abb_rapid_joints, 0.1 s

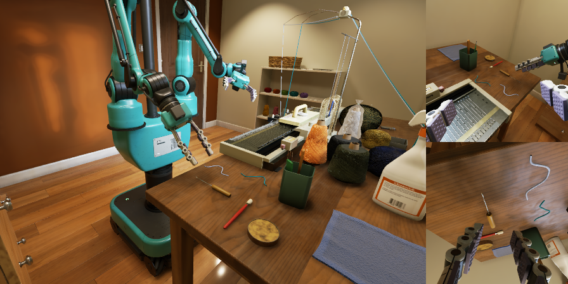R joints 10 15 151 16 49 8, 555 -219 833, 69 9 -72, 26 89 36, 44. L joints 26 1 143 71 79 115, 451 120 971, 57 -75 -33, -66 -66 35, 116. Torso joints 15. Camera 948 -625 1095, -60 71 -36, 75 66 4
T_ROB_R: MoveAbsJ [10.3,15.3,150.6,16.2,48.6,7.7], vmax, fine, tool0;
T_ROB_R: g_MoveTo 43.7;
T_ROB_L: MoveAbsJ [26.0,0.9,142.9,70.7,79.2,115.4], vmax, fine, tool0;
T_ROB_L: g_MoveTo 116.0;
Set_torso [15.2];

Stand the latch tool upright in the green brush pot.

T_ROB_R: MoveAbsJ [7.2,18.5,156.4,6.1,48.1,-1.2], vmax, fine, tool0;
T_ROB_L: MoveAbsJ [26.0,1.0,142.9,70.7,79.1,115.4], vmax, fine, tool0;
